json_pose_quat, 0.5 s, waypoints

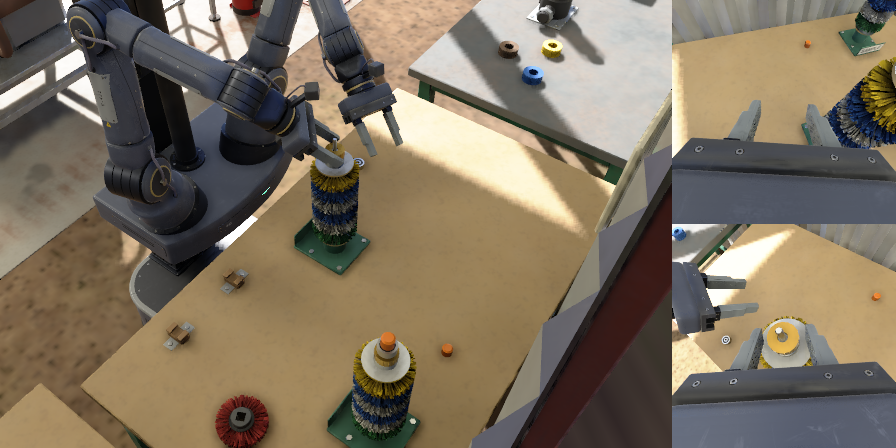R 438 -3 1031, 48 52 -71, 68 -73 -7, 52. L 468 140 950, 72 -31 -62, -39 -92 0, 55. Base. Camera 971 -731 1894, -37 52 -77, 81 59 0
{"right": {"position": [0.438, -0.003, 1.031], "rotation": [0.171, -0.865, -0.325, -0.340], "gripper": 0.052}, "left": {"position": [0.468, 0.140, 0.950], "rotation": [0.088, 0.883, -0.180, 0.424], "gripper": 0.055}, "base": [0.000, 0.000, 0.000]}

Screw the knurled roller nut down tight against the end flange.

{"right": {"position": [0.439, -0.002, 1.030], "rotation": [0.064, -0.976, -0.165, -0.124]}, "left": {"position": [0.469, 0.140, 0.949]}}
